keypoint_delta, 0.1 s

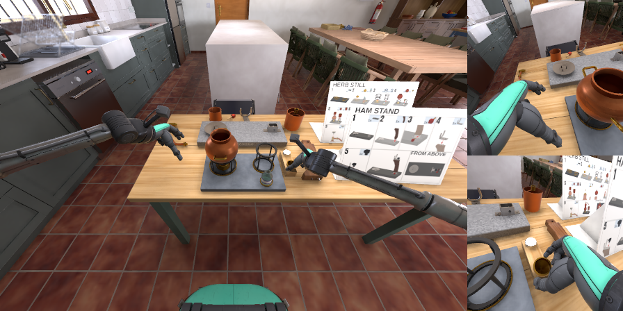R 249 494 433, -31 90 30, 69 0 72, 32, tips 15 13 125, 15 77 125, 6 44 74, -10 40 67, -22 39 60. L -200 389 430, 41 91 9, 22 -1 -98, 96, tips 15 12 123, 24 -106 124, 6 -106 125, -10 -40 66, -21 -39 59. Base. Head 0 38. Camera 1290, 0 71 70, 100 0 0

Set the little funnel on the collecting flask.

R500500500504501504496501496t500504500i500495500m500500500r500500500l500500500 L500500500t500500500m500500500r500500500l500500500 B500500500
